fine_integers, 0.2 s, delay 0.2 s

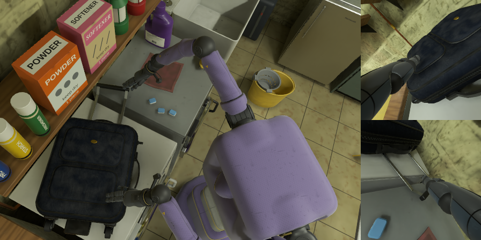R 351 -664 102, -11 3 -99, 97 -21 -12, 27, tips 51 88 63, 26 130 84, 7 130 84. L 556 -109 174, 7 -3 -100, -95 29 -8, 26, tips 51 -88 63, 26 -130 85, 7 -130 85. Camera 585 114 1357, -26 -38 -89, -94 33 13
35082,-66418,10230,-23691,-19170,1092,2703,5129,8779,6344,2632,13042,8401,718,13042,8401,55557,-10851,17417,-18376,24909,-1013,2634,5123,-8793,6329,2632,-12987,8458,718,-12987,8458

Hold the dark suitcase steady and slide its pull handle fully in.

37452,-74479,8457,-24157,-18457,1126,2723,5101,8786,6349,2632,13071,8393,718,13008,8346,57566,-12253,17495,-17757,25287,-1257,2601,5200,-8814,6406,2632,-12927,8521,718,-12927,8521
